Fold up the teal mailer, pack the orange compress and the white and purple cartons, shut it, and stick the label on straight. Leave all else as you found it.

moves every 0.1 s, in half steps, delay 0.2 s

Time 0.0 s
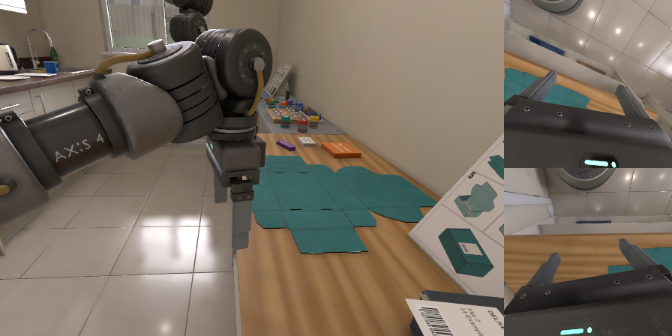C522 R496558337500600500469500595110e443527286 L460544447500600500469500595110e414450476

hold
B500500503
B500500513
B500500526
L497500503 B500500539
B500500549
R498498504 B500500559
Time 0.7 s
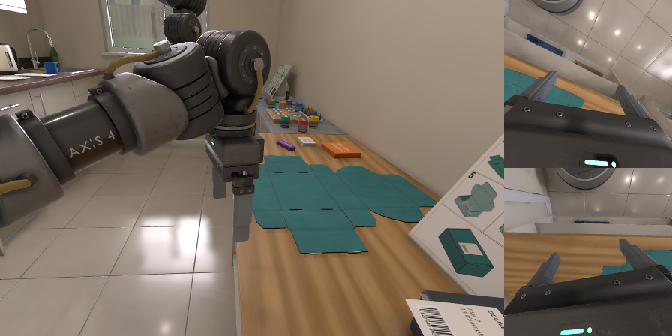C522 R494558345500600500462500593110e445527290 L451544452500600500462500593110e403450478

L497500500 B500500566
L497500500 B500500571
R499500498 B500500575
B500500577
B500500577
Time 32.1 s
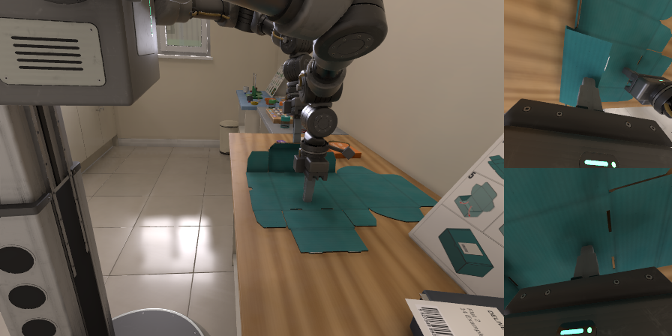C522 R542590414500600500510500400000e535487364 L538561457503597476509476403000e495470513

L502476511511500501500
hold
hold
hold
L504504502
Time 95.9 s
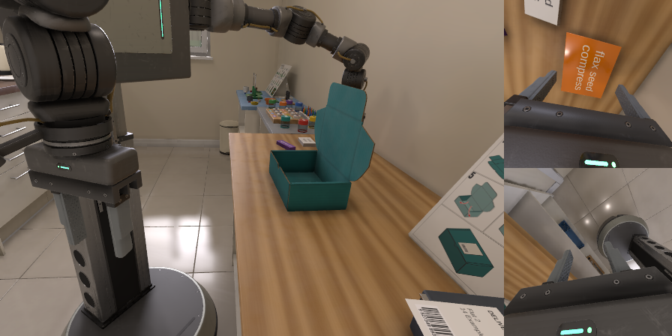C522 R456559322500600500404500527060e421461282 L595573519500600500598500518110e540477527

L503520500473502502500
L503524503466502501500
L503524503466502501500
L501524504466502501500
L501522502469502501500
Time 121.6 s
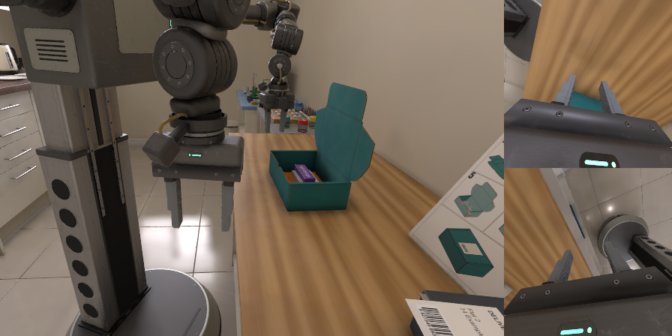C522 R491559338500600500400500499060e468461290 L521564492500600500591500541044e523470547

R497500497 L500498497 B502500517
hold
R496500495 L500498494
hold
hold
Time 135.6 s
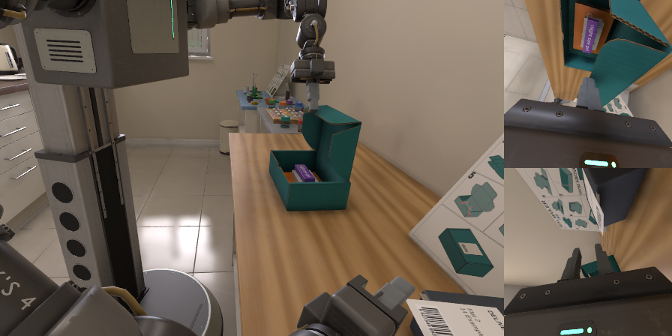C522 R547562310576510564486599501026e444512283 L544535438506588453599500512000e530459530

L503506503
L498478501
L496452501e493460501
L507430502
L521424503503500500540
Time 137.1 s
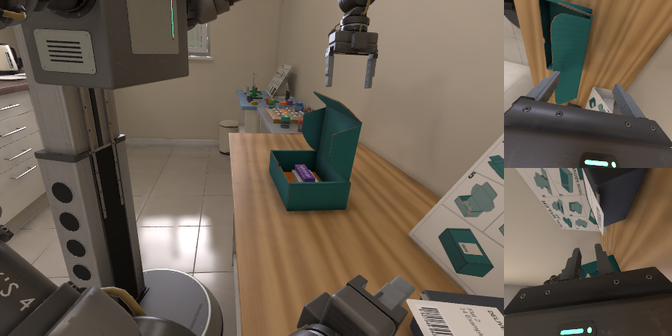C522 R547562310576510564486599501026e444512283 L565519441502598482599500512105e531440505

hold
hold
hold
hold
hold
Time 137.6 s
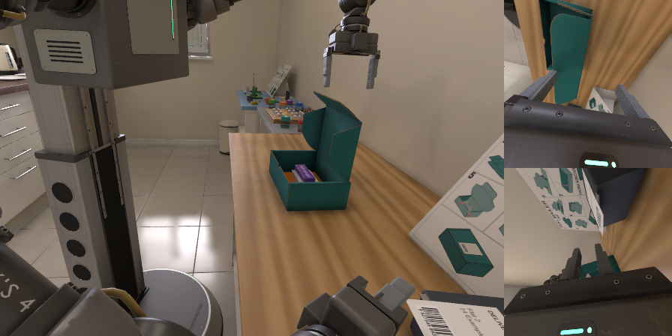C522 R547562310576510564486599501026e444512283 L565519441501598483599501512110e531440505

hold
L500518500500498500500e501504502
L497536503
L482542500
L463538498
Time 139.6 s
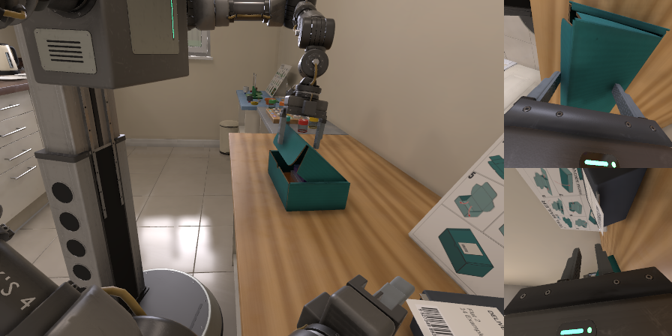C522 R547562310576510564486599501026e444512283 L536560437492598481599511513090e537468507

L507510502
hold
L507506502500500500500
hold
hold
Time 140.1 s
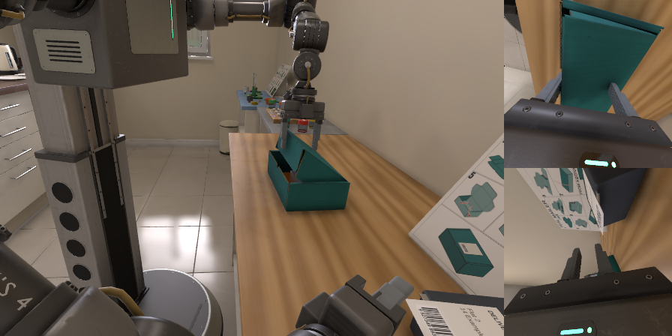C522 R546562310576510564486599501026e444512283 L537562438499598482599503513080e537468505

L500512500499498490500
L497522500501498480503e501504480
Re503498500 L493526501504498478500
L490524501504498480522
L472518498500500497500
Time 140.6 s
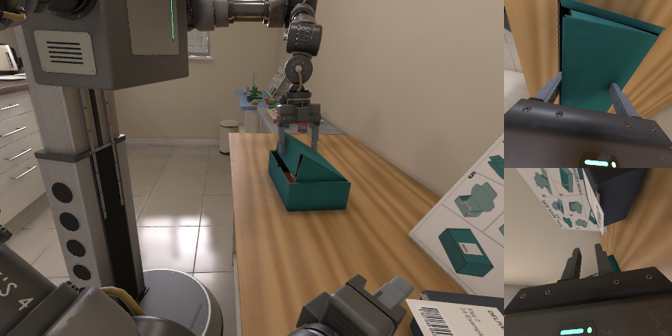C522 R546562310576510564486599501026e444512283 L536565437512598484599490514084e538469502

L456510496498500513500
L462510496497500521500
L479514497497500521500
L492518499498500515500
L496520498
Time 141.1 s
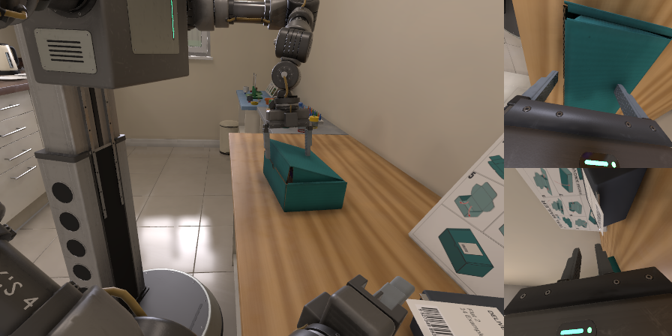C522 R547562310576510564486599501026e444512283 L529569437506598483599497515105e538472501

L497518500
L499512498
L500508500
L500502500
L501480502
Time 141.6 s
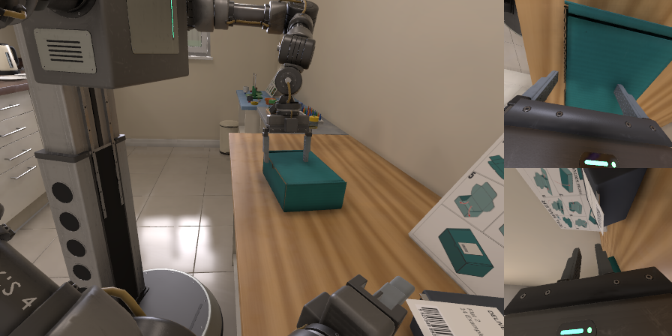C522 R547562310576510564486599501026e444512283 L529572436504598483599499515105e538475502

L510456505500500503460
L533438514498500501460
L556438525496500501460
L573440532494500500460
L571450533494500500460e488460550
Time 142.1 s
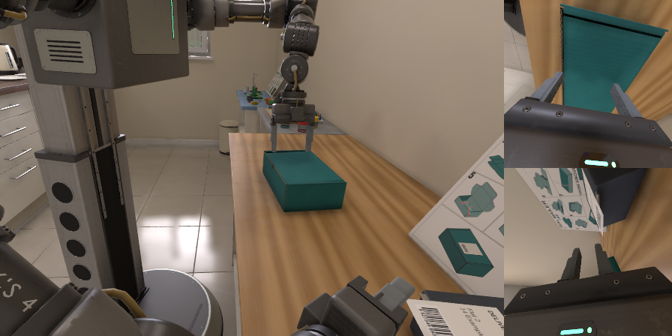C522 R547562310576510564486599501026e444512283 L533562438503598482599500515082e537469505

L545470522497500500460
L517490507500500500460
L502500499500500500468
L499500498
hold
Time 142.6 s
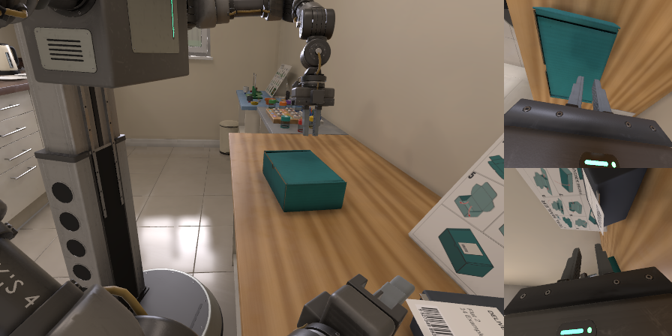C522 R547562310576510564486599501026e444512283 L545554444503598479599500515010e535462514

R505506496499500498497
R517530480499500496500
R526548472501500492500 L500500500
R529546491501500489500
R529534515499502487496
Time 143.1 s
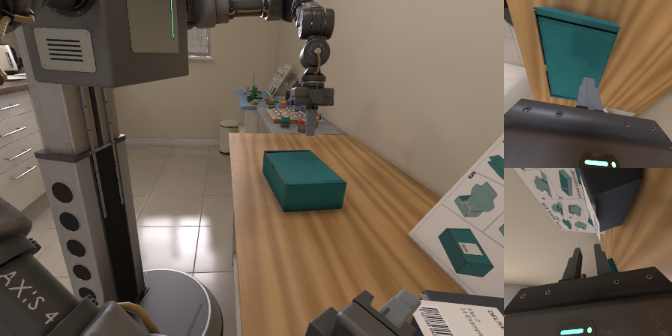C522 R549566307576509565488599501023e447515286 L545554444503598479599500515000e535462514

R532516528498502491500
R528506526499502496500
R517500514
hold
R500500500
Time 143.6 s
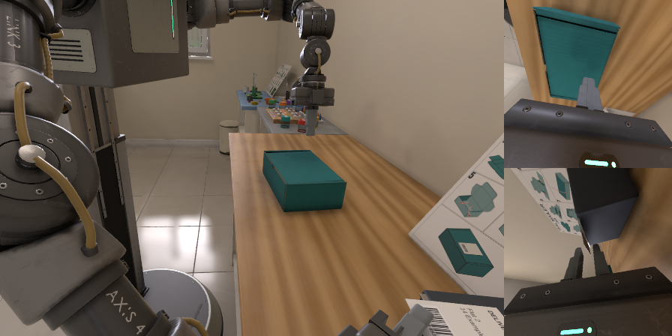C522 R557572311577503564496600500019e456528299 L545554444503598479599500515000e535462515

R498500501499500498480
hold
hold
hold
hold
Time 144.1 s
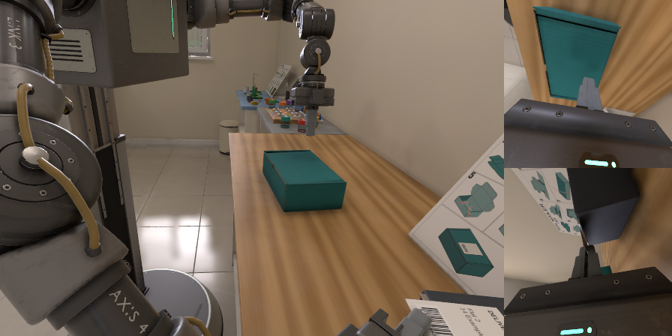C522 R556572311577503564497600500000e456528299 L545554444503598479599500515000e535462515

hold
R493466501
R484434506
R476424524500498500500 L497500500
R472436551501496502500 L494498500
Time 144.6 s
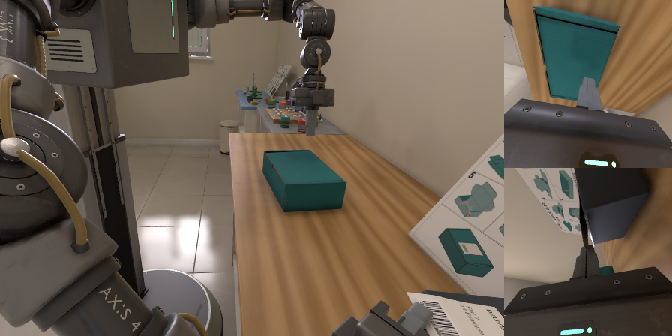C522 R556568311577502564497600500000e455526296 L545554444503598479599500515000e535462515

R473464579501494502500 L496500501500498500500
R476488598500492500500 L500500500
R480500605500492500500 L500502500
R480500605498492501500e510494499 L499500498
R479500606498492501500e515496502 L497500500
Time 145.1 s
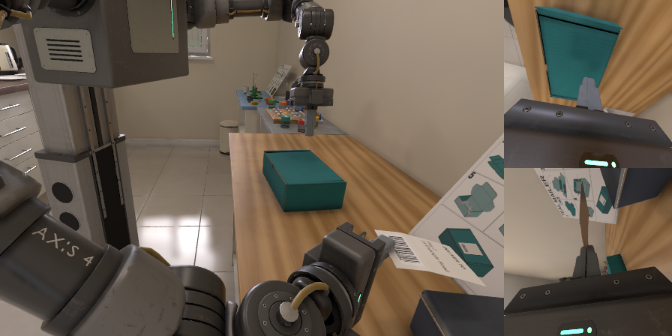C522 R549557333574503567496600500000e447512284 L545554444503598479599500515000e535462514

R479500606500492500500e518504508 L497498500500498500500
R478502609501492502500e520512514 L497500500
R478502609501492502500e523516517
R479500606500492500500e524518519 L497502500
R479500606500492500500e527520522
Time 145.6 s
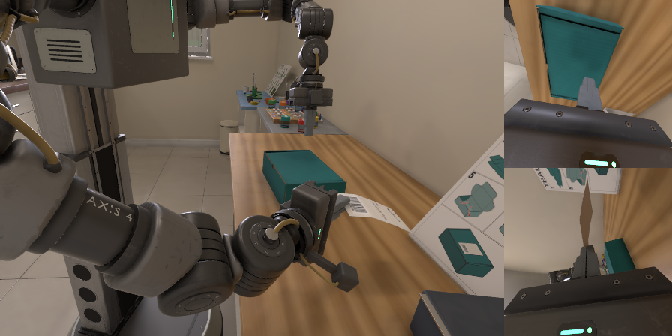C522 R543557359570504572495600500000e451513286 L544554444503598479599500516000e535462514

R479500606498492501500 L497498500500498500500
R479502606500494503500
R479502606501494502500 L497500500
R479502606500492500500
R479500606500492500500e539528545
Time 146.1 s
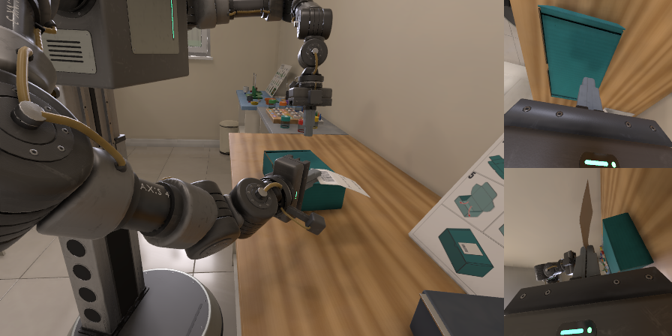C522 R537558388565504576494600499000e458519293 L543554443503598479598500517000e535462514

R477500608500492500500e542528551 L497500500500498500500
R479502606498492501500
R479502606500492503500
R477500608501494502500 L497500500
R479500598500494500500
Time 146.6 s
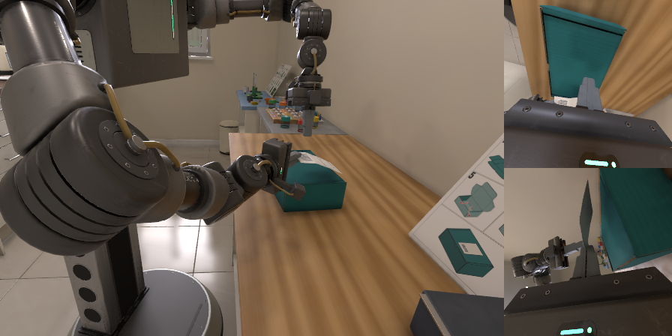C522 R531558416559505581494600499000e468527306 L543554443503598479598500518000e535462514

R489500560e524514540
R496500522e513502515
hold
hold
hold
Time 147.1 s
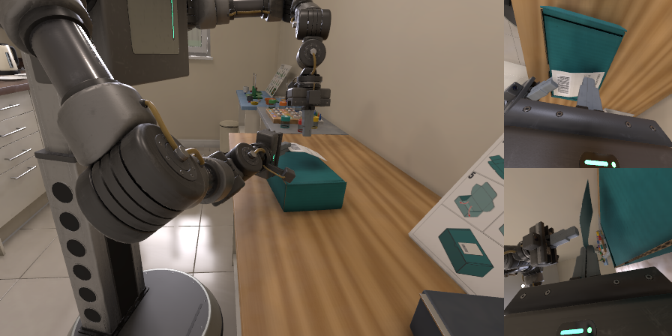C522 R528558433556505582493600498000e474534318 L543554444503598479598500518000e535462514

hold
R500498500
R499498498
hold
hold
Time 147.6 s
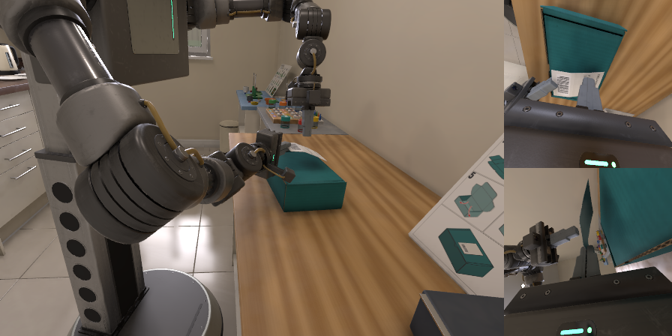C522 R528558433556505583493600499000e474534318 L543554443503598479598500518000e535462514

hold
R497518500500500506500 L515514490
R494536500498500510500 L527528476
R493536498498500515500 L521536469
R495530497496500520500 L511534467
R494524500497500524500 L506532468
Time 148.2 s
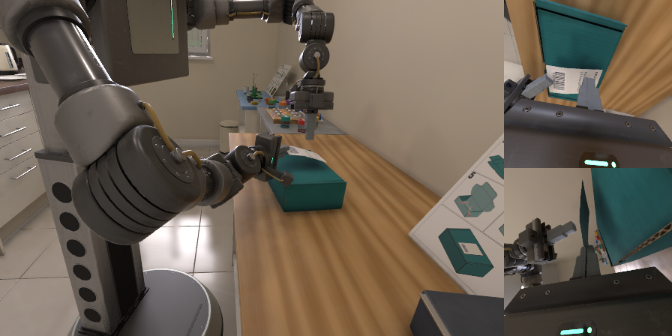C522 R527562433556508583490599498000e473535318 L545557441503598479598501518000e536465511

R494518500495502525500 L505532472
R496514498494500527500 L503532482
R499510498496500522500 L501532489
R499506498496500514500 L503528495
L500526497
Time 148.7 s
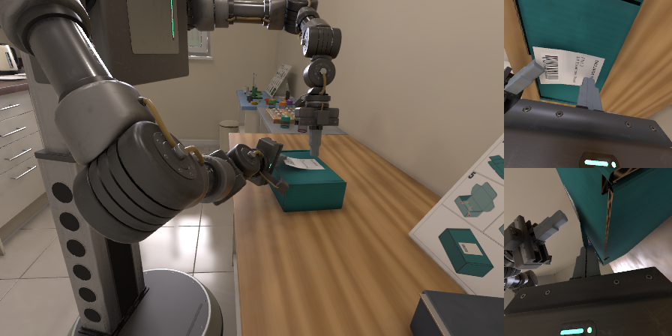C522 R526568432552524582467594494000e475531317 L548567433503598479598501518000e538473502

L500518500
L498510501e502498493
L498510501e502500493
hold
hold
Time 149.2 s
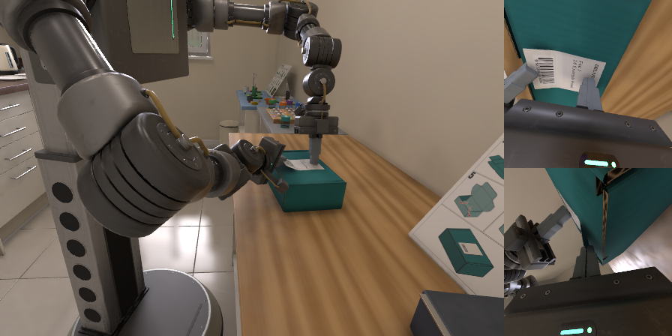C522 R526569432552527581463593493000e476531317 L548571433504598479598500518000e538475501

hold
R498500501500500500510
R498500501500500500507
R500496500500500500508
R500494500
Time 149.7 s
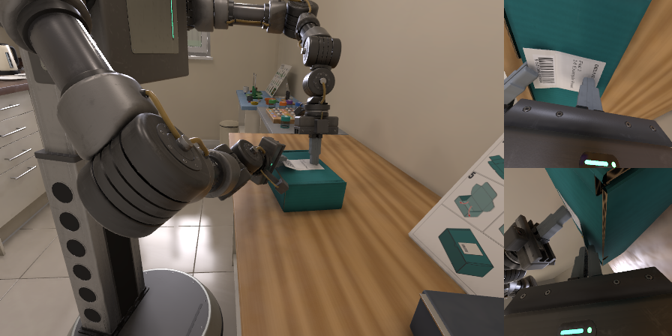C522 R526568432552527581463593493009e476531317 L548571433504598479598500518000e538475501

R495490491
R483486472e489484470
R472482456e479478455 L496506501
R464476447 L492496499
R465470448 L476492497
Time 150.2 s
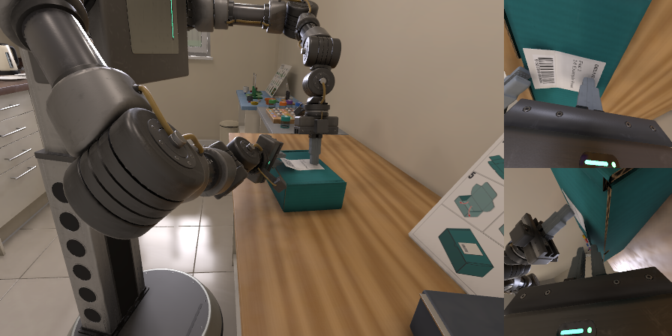C522 R523566428552527581463593493012e475529314 L548571433504598479598500518000e538475501

R470462457 L452492491
R473456463 L448502492
R473450460 L468514496
R473446454 L487516498
R473446454
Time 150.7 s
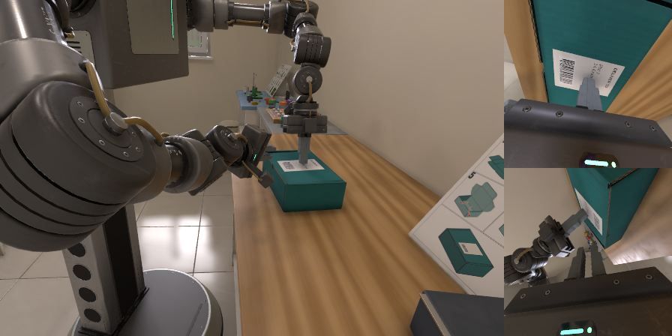C522 R515556416552527581463593493012e467522300 L539571431504598479598500518000e538475501

R478458463e476458463 L496502498
R490480482 L493494498
R499494496 L478490496
L454492493
L450502491
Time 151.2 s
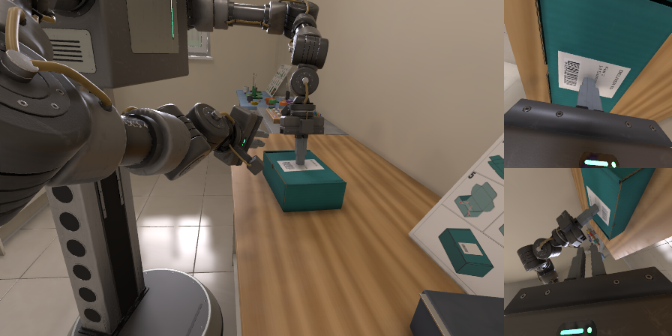C522 R510546407552527581463593493012e461512290 L536570431503598479598500518000e538475500

L469514495
L486516496
L497510500
hold
hold
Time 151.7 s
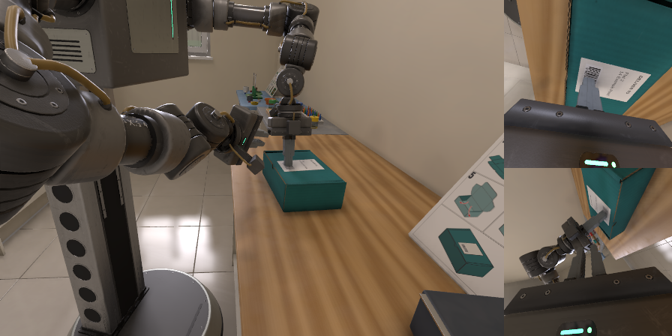C522 R510546407552527581463593493012e461512290 L529572429504598479598500518000e538477498

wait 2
R500496497500500500512 L495474512500500500510e502470509
R502492493500500500524 L489442530500500500522
R501490492 L482434555
R501490492500500500525 L472444577501500502540
R502492493 L468452591
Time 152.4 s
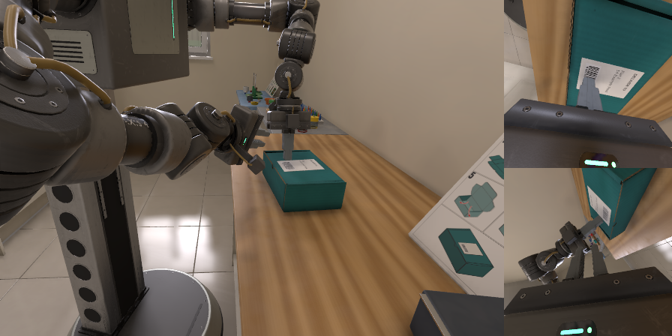C522 R510546406552527581463593493023e460511290 L528566432504598479598500518002e538471501

R502492493500500500512 L467456593500500500530
R501492492 L468458591
R501492492 L470460584e467464590
R500494494 L481474554
L493492519
